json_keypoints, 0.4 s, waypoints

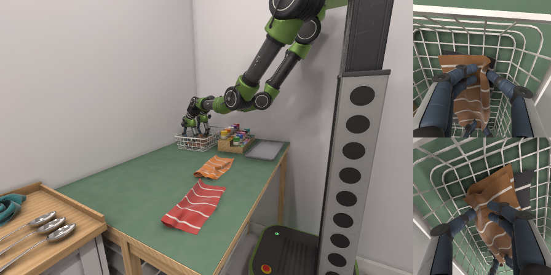R 688 -202 821, -2 -1 -100, -99 17 1, 19, tips 0 -18 145, 12 18 146, -12 18 147. L 676 -30 820, -2 0 -100, 100 2 -2, 17, tips 0 18 146, 12 -16 147, -12 -16 147. Base. Camera -1 914 1127, 49 -83 -25, -86 -50 -4
{"right": {"points": [690.0, -201.1, 941.2, 707.2, -205.1, 820.9, 668.9, -198.5, 821.5], "thumb": [0.0, -18.4, 145.4], "index": [11.5, 17.5, 146.3], "middle": [-11.5, 17.7, 146.8]}, "left": {"points": [678.4, -30.6, 940.1, 694.6, -30.0, 819.8, 657.8, -30.7, 820.4], "thumb": [0.0, 17.6, 145.8], "index": [11.5, -16.4, 146.9], "middle": [-11.5, -16.1, 146.7]}, "base": [0.0, 0.0, 0.000]}

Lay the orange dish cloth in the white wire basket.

{"right": {"points": [650.4, -198.6, 1058.0, 661.2, -202.2, 937.0, 623.2, -196.9, 939.5], "thumb": [0.0, -18.1, 145.3], "index": [11.5, 18.0, 146.2], "middle": [-11.5, 16.7, 146.8]}, "left": {"points": [643.1, -18.6, 1056.8, 655.3, -17.9, 936.1, 619.0, -20.4, 937.9], "thumb": [0.0, 17.5, 145.8], "index": [11.5, -16.2, 146.9], "middle": [-11.5, -15.7, 146.6]}, "base": [0.0, 0.1, 0.000]}
